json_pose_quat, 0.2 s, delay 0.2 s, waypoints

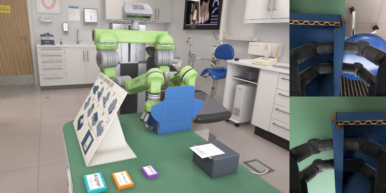R 549 -92 757, 0 0 -100, 0 100 0, 4, tips 19 -9 128, 18 11 128, -18 11 129, -18 -10 129. L 552 89 763, 1 0 -100, 0 100 0, 5, tips 20 10 128, 18 -11 127, -18 -11 127, -18 10 128. Base. Camera 1502 -562 1216, -88 39 -27, 40 92 3
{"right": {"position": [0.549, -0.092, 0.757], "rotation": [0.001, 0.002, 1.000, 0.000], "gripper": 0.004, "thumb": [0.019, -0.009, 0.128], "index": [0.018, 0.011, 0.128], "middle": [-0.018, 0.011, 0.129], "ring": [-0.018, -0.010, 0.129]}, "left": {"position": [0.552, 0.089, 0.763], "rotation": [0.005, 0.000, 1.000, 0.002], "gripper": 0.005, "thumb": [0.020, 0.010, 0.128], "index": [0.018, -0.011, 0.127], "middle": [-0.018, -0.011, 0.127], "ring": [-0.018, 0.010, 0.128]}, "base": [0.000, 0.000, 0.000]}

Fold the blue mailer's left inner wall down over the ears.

{"right": {"position": [0.550, -0.094, 0.755], "rotation": [0.000, -0.002, 1.000, 0.001], "gripper": 0.000, "thumb": [0.018, 0.005, 0.118], "index": [0.018, -0.012, 0.110], "middle": [-0.018, -0.012, 0.110], "ring": [-0.018, 0.016, 0.109]}, "left": {"position": [0.552, 0.084, 0.760], "rotation": [0.001, -0.002, 1.000, -0.001], "gripper": 0.000, "thumb": [0.018, -0.003, 0.118], "index": [0.019, 0.010, 0.112], "middle": [-0.017, 0.010, 0.112], "ring": [-0.017, -0.014, 0.109]}}
